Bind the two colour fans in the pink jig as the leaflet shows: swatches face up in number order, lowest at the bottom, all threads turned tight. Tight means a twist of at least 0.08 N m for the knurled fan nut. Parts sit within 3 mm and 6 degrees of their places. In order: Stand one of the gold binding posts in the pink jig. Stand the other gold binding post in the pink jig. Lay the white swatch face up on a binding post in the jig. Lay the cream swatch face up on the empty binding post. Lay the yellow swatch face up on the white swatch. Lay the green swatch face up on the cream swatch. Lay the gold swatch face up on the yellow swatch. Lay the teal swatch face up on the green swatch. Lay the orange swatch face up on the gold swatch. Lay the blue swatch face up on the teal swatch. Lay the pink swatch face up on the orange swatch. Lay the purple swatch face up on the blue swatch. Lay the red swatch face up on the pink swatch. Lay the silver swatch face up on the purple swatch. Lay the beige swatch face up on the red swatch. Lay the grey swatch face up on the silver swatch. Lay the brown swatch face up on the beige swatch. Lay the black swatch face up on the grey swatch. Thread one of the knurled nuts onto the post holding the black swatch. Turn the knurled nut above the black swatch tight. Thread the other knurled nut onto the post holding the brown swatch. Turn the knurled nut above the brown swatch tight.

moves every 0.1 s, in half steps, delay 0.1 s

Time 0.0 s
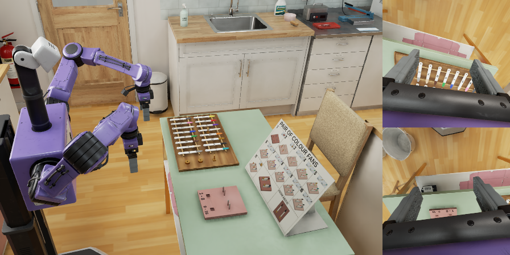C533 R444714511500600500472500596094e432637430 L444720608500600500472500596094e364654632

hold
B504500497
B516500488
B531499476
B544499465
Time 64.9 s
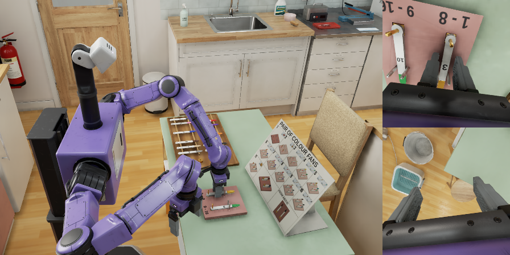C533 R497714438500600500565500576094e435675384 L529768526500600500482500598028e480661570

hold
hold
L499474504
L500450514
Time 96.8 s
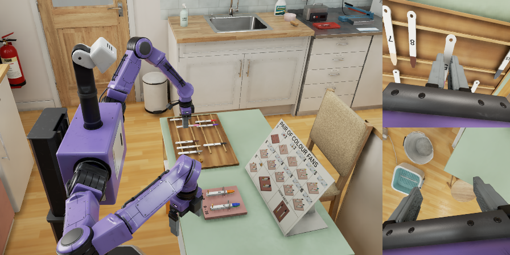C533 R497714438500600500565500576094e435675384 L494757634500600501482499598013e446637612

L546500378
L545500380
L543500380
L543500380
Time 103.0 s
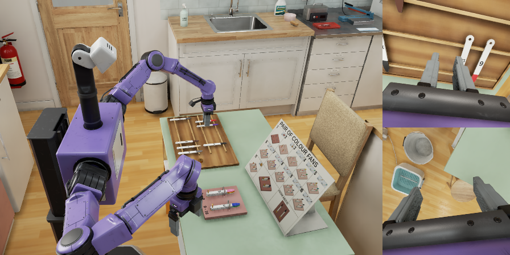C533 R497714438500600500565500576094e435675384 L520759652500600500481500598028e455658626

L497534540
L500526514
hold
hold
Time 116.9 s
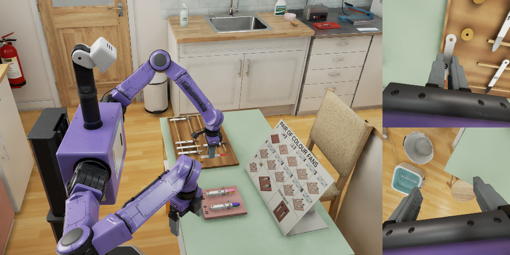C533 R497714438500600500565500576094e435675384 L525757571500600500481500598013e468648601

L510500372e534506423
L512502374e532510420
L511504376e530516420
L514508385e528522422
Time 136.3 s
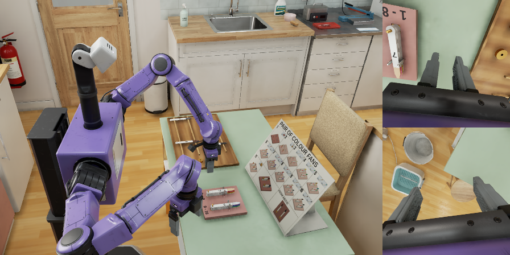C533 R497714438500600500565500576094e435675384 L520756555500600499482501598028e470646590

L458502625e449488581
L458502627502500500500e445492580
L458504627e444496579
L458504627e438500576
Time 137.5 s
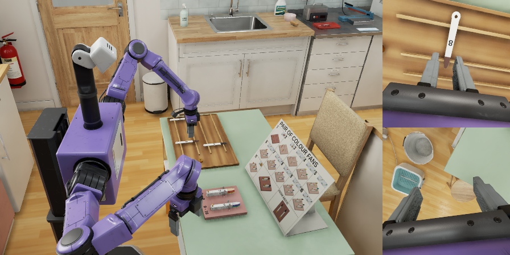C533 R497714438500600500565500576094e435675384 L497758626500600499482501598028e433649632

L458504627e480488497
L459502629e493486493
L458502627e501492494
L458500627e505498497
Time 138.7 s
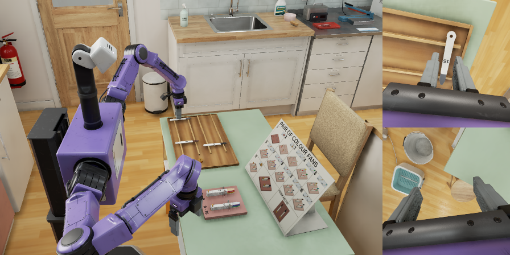C533 R497714438500600500565500576094e435675384 L481765675500600500482500598028e435653634

hold
L498516502
L498530502
L498530502
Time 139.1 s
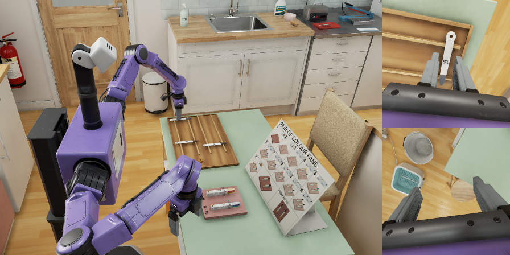C533 R497714438500600500565500576094e435675384 L481766676500600500482500598028e436653634

L500518500
hold
hold
hold
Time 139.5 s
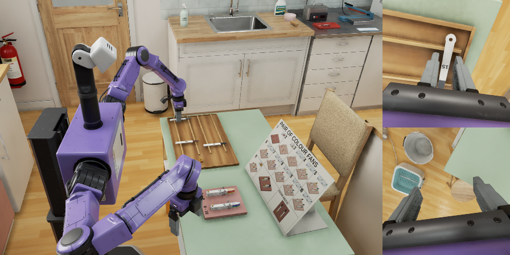C533 R497714438500600500565500576094e435675384 L481770676500600500482500598028e437656635

L500500500500500500472
hold
hold
hold
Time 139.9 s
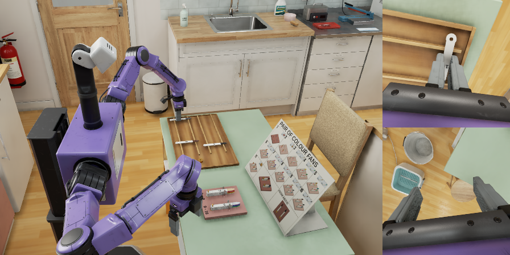C533 R497714438500600500565500576094e435675384 L481770676500600500482500598013e437656635

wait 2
L501472496
L505444485
L516430454
L526438419
L535462390
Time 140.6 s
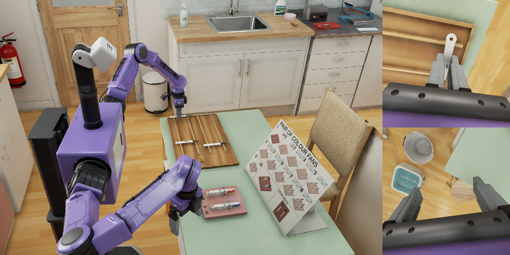C533 R497714438500600500565500576094e435675384 L482762673500600500482500598013e435650632

L539484379
L540498373
L542500373
L543500371e536476447
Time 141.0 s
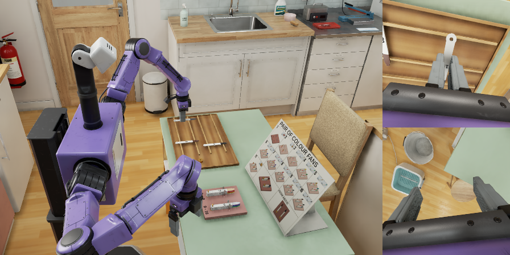C533 R497714438500600500565500576094e435675384 L489757652500600501482499598013e441640621

L543500371
L542500373
L542500373
L542500373
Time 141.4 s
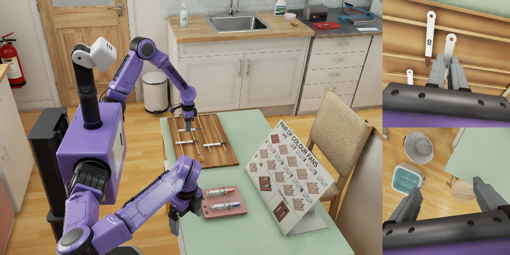C533 R497714438500600500565500576094e435675384 L496757628500600501482499598013e448636610

L542500373
L540500373
L542500373
L543500371
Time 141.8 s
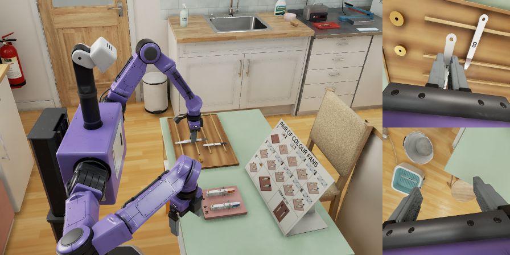C533 R497714438500600500565500576094e435675384 L505757602500600501482499598013e457634593

L545500372
L544500374
L542500373
L542498373
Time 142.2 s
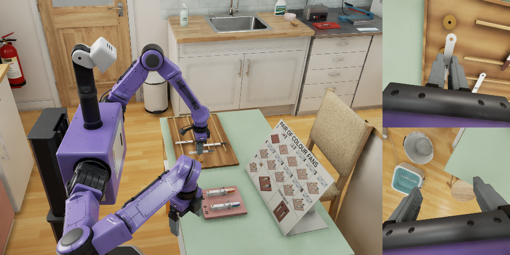C533 R497714438500600500565500576094e435675384 L512757578499600501482499598013e462636578

L543498371
L544498374
L544500374
L542500373e521534441
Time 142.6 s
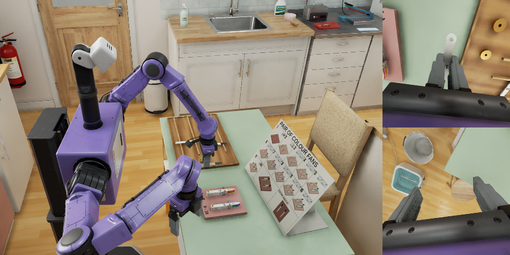C533 R497714438500600500565500576094e435675384 L519757558499600501482499598013e465639568

L540500373e526540458
L540502373e531546473
L540504375e536554480
L537508383e540562483
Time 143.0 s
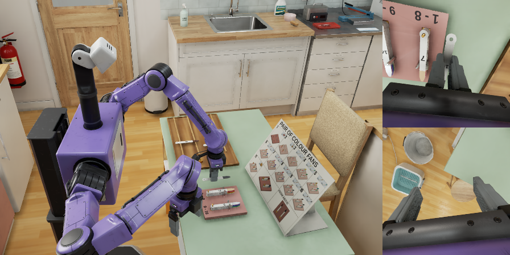C533 R497714438500600500565500576094e435675384 L526757534499600501482499598013e469646559

L531512394e537564486
L523514417e528556489
L514512442e521544494
L507506471
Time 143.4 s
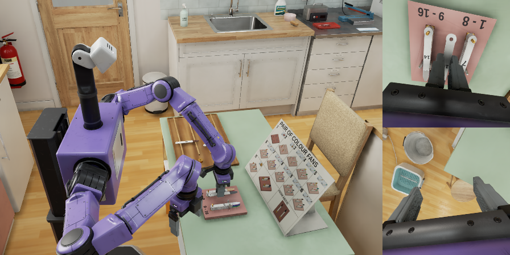C533 R497714438500600500565500576094e435675384 L532760513499600501482499598013e477660555

hold
hold
L500500500
hold
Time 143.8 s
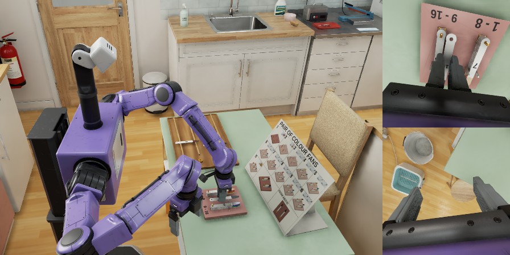C533 R497714438500600500565500576094e435675384 L532760510500600500482500598013e477661555

L500500498
L504502487e506514499
L506502475e511524498
L506506477e512526502
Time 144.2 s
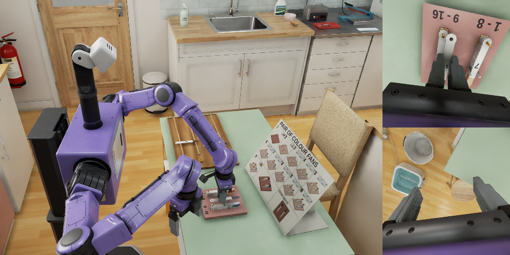C533 R497714438500600500565500576094e435675384 L533760509500600500482500598013e477662555

L504510489e510520502
L500514498e507514507
L500516500e507514507
L500516500
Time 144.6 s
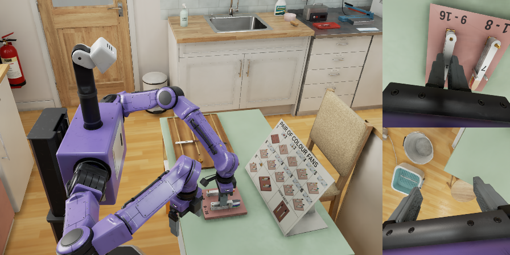C533 R497714438500600500565500576094e435675384 L533763506500600500482500598013e480666556

L500516500
L500512500
L500506500500498500515
hold
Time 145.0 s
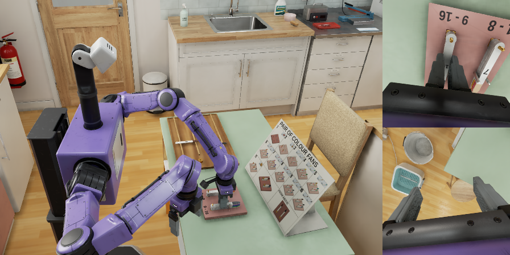C533 R497714438500600500565500576094e435675384 L534765506500600500482500598013e480668556

hold
hold
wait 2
L496476510
L490452523
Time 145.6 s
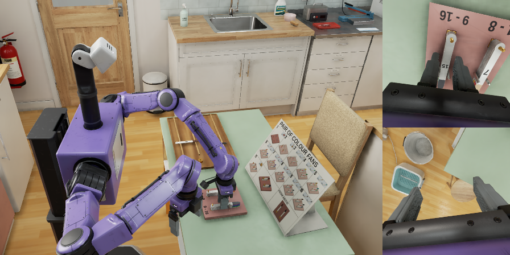C533 R497714438500600500565500576094e435675384 L534765506500600500481500598028e480667556

L478448557
L466462591
L458482614e479434586
L454494622e476444591
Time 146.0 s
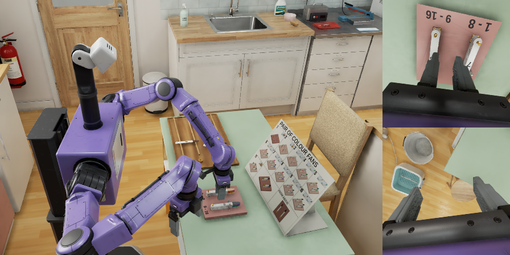C533 R497714437500600500565500576094e435675384 L530757515500600500481500598028e477657563

L452502624
L452504624
L452502624
L452502624
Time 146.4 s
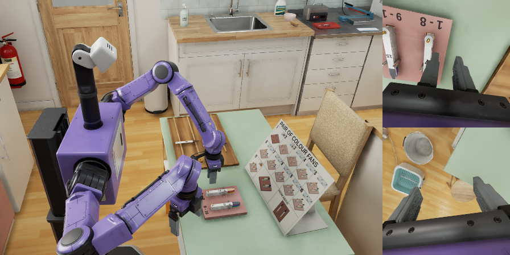C533 R497714438500600500565500576094e435675384 L521757540500600500481500598028e471646582

L452504626e459476586
L454504626e457482586
L454504624e453486585
L452504624502502500500e447488580
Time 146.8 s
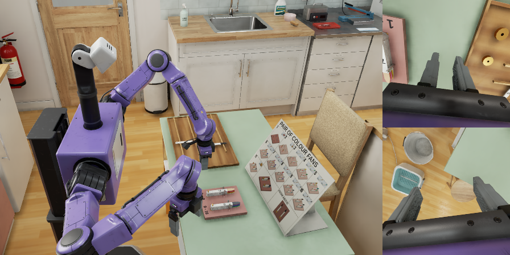C533 R497714438500600500565500576094e435675384 L513757563500600499481501598028e463642598

L452504624
L452504626
L454504626
L452504626e431508571
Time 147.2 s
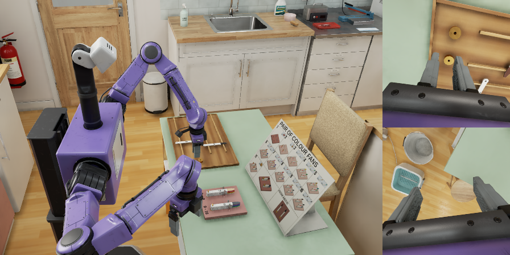C533 R497714438500600500565500576094e435675384 L505757586501600500482501598028e452641612

L452504624e427512570
L452506622
L456514614502500502500
L462524601
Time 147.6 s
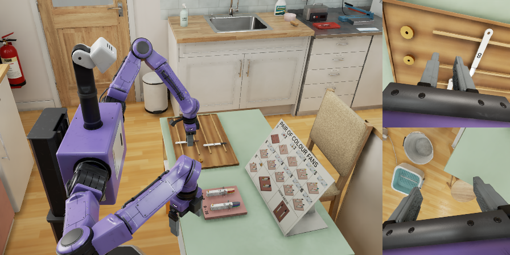C533 R497714438500600500565500576094e435675384 L497758605501600499482501598028e441642622

L473532572
L485536542e497522520
L493526519e506516511
hold
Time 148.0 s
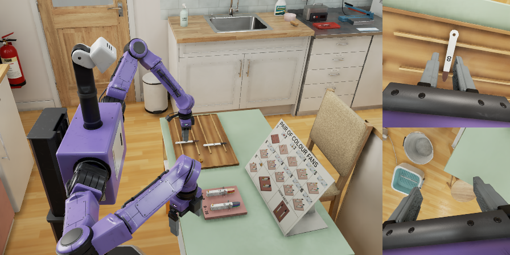C533 R497714438500600500565500576094e435675384 L492764620500600499482500598028e436647629

L500502502
hold
hold
L500516502
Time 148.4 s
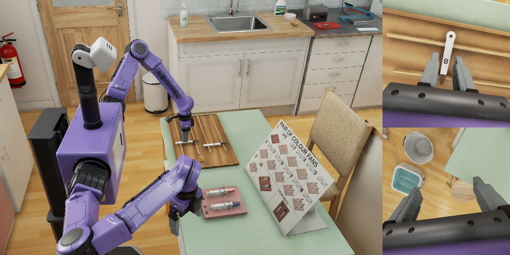C533 R497714438500600500565500576094e435675384 L492765620500600500482500598028e437647629

L498530502
L498530502
L500518502
L500506500
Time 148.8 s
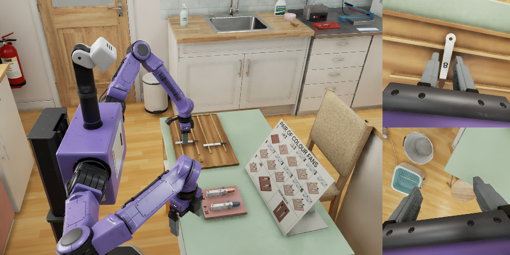C533 R497714438500600500565500576094e435675384 L492769620500600500482500598028e440649629

hold
hold
L500500500500500500472
hold
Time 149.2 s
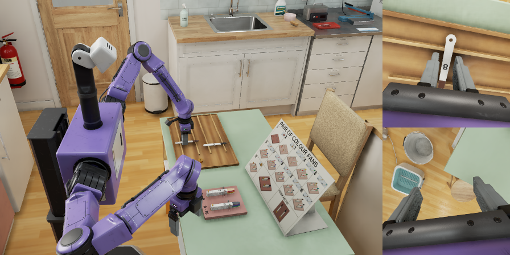C533 R497714438500600500565500576094e435675384 L492770620500600500482500598028e440649629

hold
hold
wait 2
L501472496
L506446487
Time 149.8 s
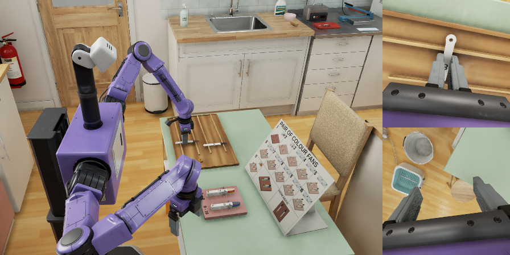C533 R497714438500600500565500576094e435675384 L492770620500600500482500598013e440649629

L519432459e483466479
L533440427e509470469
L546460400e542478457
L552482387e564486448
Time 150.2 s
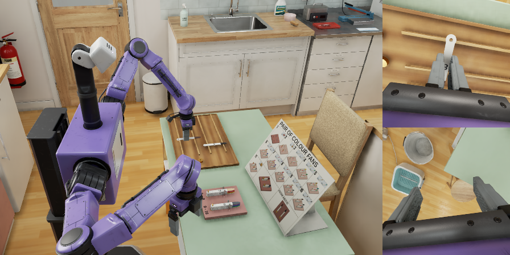C533 R497714438500600500565500576094e435675384 L495759614500600500482500598013e438644626

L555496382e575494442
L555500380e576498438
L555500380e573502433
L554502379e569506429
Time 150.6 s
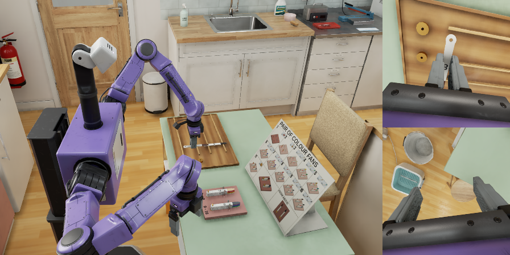C533 R498714438500600500565500576094e435675384 L504757593499600501482499598014e451641615

L556502378e563512428
L556500378e560516425
L556500378e556520424
L555500380e552522422
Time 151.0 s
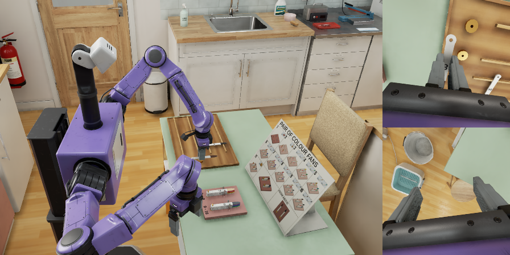C533 R497714438500600500565500576094e435675384 L514757570499600501482499598013e463643601

L554502379e550528421
L552506379e544534420
L545510384e540536422
L537514393e533538427
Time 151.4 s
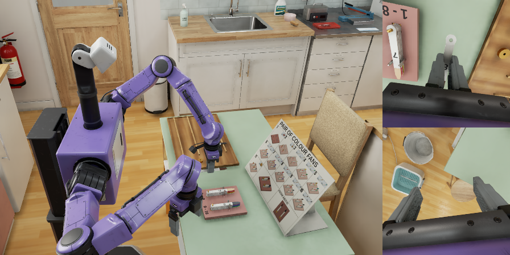C533 R497714438500600500565500576094e435675384 L523757548499600501482499598013e472648586

L527512415
L517512440
L510506467
hold
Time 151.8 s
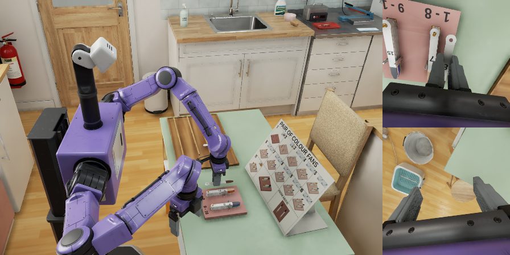C533 R497714438500600500565500576094e435675384 L528760531499600501482499598013e477654574

hold
hold
hold
L502502486500498500500
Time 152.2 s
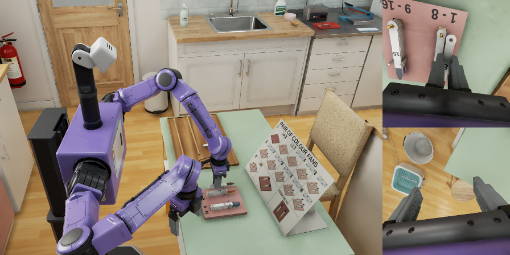C533 R497714438500600500565500576094e435675384 L529760530500600500482500598013e477655573

L504504474
L502508474
L502510488
L500514498
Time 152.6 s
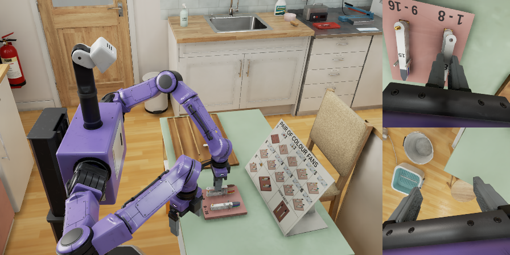C533 R497714438500600500565500576094e435675384 L529761526499600500481500598013e478656570

L500518502
L500518500
L500512500500500500515
hold
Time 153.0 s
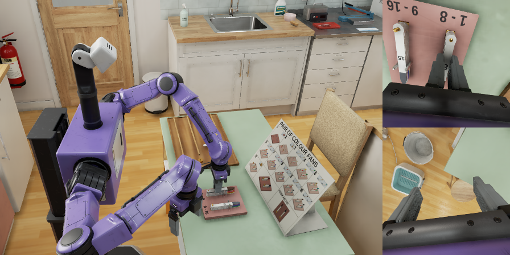C533 R497714438500600500565500576094e435675384 L529764526500600500481500598014e479658569

hold
hold
hold
hold
L499478508
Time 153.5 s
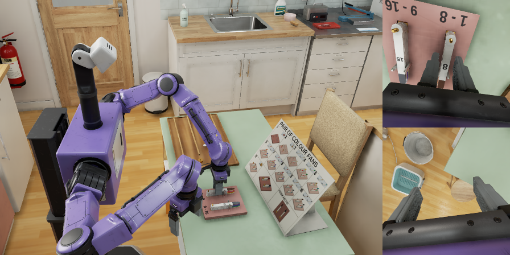C533 R497714438500600500565500576094e435675384 L529764526500600500481500598028e479658569

L498458522
L498452557
L499464589e482470568
L499482611e482478580
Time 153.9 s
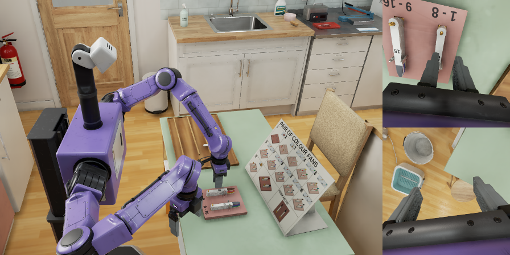C533 R497714437500600500565500576094e435675384 L529758532500600500481500598028e477654573

L497496619e482486582
L497504621e480490578
L495504621e478496577
L497502621e477498575
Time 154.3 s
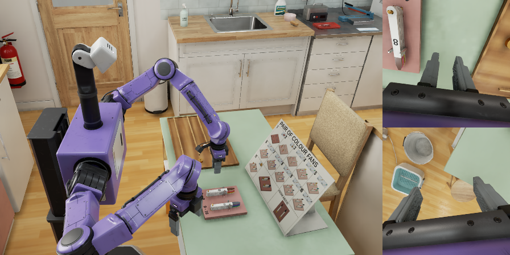C533 R497714438500600500565500576094e435675384 L529757557500600499481501598028e472650591

L497504621e475502573
L497504621e473506570
L497504621
L497504621
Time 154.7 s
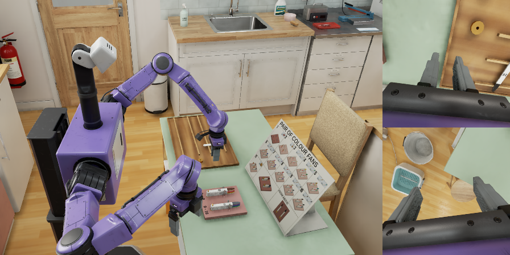C533 R497714438500600500565500576094e435675384 L529757577500600499481501598028e469651602

L497502621
L495504621e469518562
L495506619e469524560
L497514611502502500500
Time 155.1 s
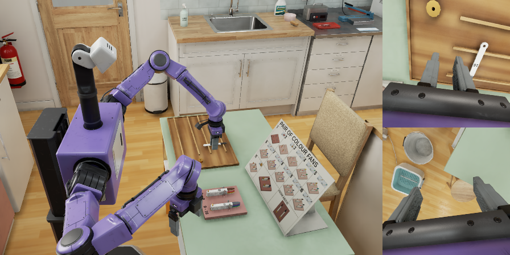C533 R497714438500600500565500576094e435675384 L528758602500600500481500598028e462654617

L498524595
L499532565
L500534535
L500524512
